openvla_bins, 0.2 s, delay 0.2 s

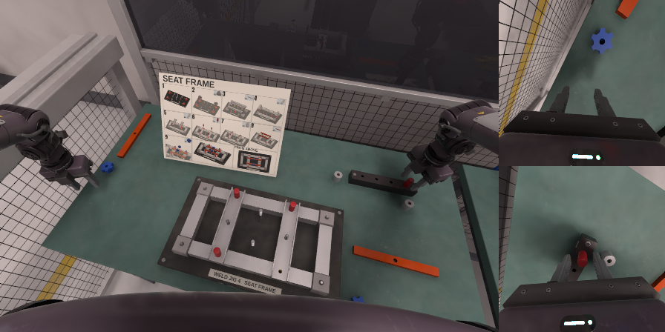R 518 46 778, 0 56 83, 26 80 -54, 42. L -517 59 766, 0 55 83, 98 -15 10, 47. Base. Head 3 56. Camera 713, 0 -56 -83

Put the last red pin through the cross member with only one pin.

128 128 128 128 128 128 5 128 128 128 128 128 128 110 128 128 128 128 128
